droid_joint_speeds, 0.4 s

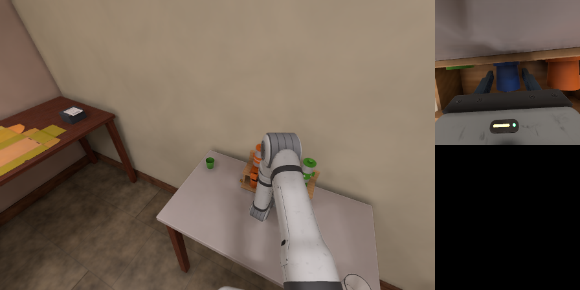R joints -11 70 110 -147 70 0, 672 -1 40, 86 -36 -35, 38 92 -1, 63. Torso joints 576. Base. Camera 7 166 856, 75 14 -65, 19 -98 0

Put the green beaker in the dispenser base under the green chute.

[-0.07, -0.03, 0.14, 0.05, 0.10, 0.07, 0.43, 0.000, 0.000, 0.000, 0.000]
